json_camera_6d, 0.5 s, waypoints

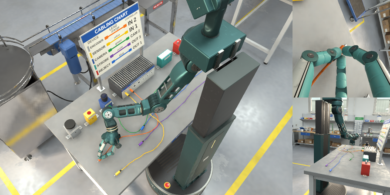R -241 317 1328, -45 88 13, -89 -42 -18, 4, tips 0 -8 150, 9 5 153, -11 6 152. Base. Camera 1311, 0 -58 -82
{"arm": {"position": [-0.241, 0.317, 1.328], "rotation": [0.107, 0.198, -0.974, -0.888, -0.422, -0.184], "gripper": 0.004, "thumb": [0.000, -0.008, 0.150], "index": [0.009, 0.005, 0.153], "middle": [-0.011, 0.006, 0.152]}, "base": [0.000, 0.000, 0.000]}

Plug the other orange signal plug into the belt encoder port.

{"arm": {"position": [-0.262, 0.289, 1.317], "rotation": [-0.174, 0.197, -0.965, -0.743, -0.669, -0.003], "gripper": 0.020, "thumb": [0.000, 0.017, 0.132], "index": [0.010, 0.006, 0.154], "middle": [0.024, -0.014, 0.121]}, "base": [0.000, 0.000, 0.000]}
